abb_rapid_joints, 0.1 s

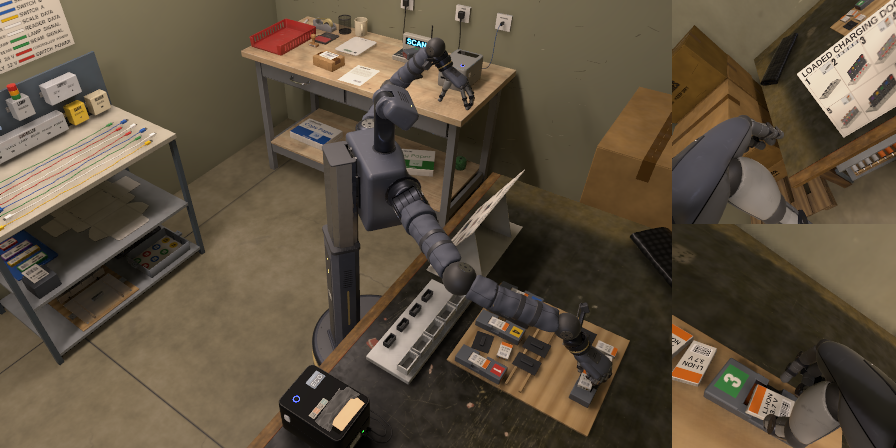R joints 27 90 -43 57 95 -39 22, 423 -795 924, 10 10 -99, 63 -77 -1, 27, tips 15 18 125, 15 76 126, 7 44 74, -10 40 66, -21 39 60. L joints 91 59 -38 108 107 -103 7, 420 250 1255, 0 0 -100, -65 76 0, 96, tips 15 12 123, 21 -106 124, 4 -106 125, -13 -107 122, -28 -104 102. Torso joints 692. Base. Camera -484 -1531 2362, 17 73 -66, 97 -26 -4
T_ROB_R: MoveAbsJ [26.6,90.3,-43.4,56.7,94.6,-39.4,21.6], vmax, fine, tool0;
T_ROB_R: g_MoveTo 26.7;
T_ROB_R: Set_thumb [15.1,18.4,124.6];
T_ROB_R: Set_index [15.3,76.2,126.0];
T_ROB_R: Set_middle [6.5,44.0,73.9];
T_ROB_R: Set_ring [-10.0,40.1,66.1];
T_ROB_R: Set_little [-21.2,38.8,59.5];
T_ROB_L: MoveAbsJ [90.7,58.9,-37.5,108.5,106.6,-102.6,7.1], vmax, fine, tool0;
T_ROB_L: g_MoveTo 96.0;
T_ROB_L: Set_thumb [15.1,12.0,123.1];
T_ROB_L: Set_index [21.1,-105.7,124.2];
T_ROB_L: Set_middle [4.0,-106.2,125.3];
T_ROB_L: Set_ring [-12.5,-106.9,121.5];
T_ROB_L: Set_little [-28.1,-104.4,102.2];
Set_torso [692.2];
Set_base [0.0,0.0,0.0];

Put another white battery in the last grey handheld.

T_ROB_R: MoveAbsJ [25.7,91.2,-44.5,57.1,97.9,-37.7,18.6], vmax, fine, tool0;
T_ROB_R: g_MoveTo 29.2;
T_ROB_R: Set_thumb [15.1,16.6,124.5];
T_ROB_R: Set_index [15.3,77.7,126.0];
T_ROB_R: Set_middle [6.5,44.0,74.0];
T_ROB_R: Set_ring [-10.0,40.1,66.2];
T_ROB_R: Set_little [-20.9,38.8,59.6];
